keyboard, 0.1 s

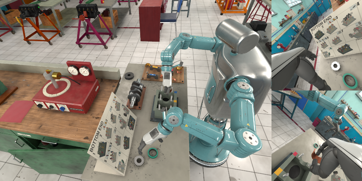R 146 708 696, 1 100 1, -20 1 -98, 7, tips 18 31 107, 18 62 108, 6 45 63. L 20 740 363, 0 100 0, 92 0 40, 96, tips 15 12 123, 21 -106 124, 4 -106 125. Base. Camera 938, -5 70 71, 100 7 0

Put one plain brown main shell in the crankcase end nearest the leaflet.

R> a3 f24 s8 x7
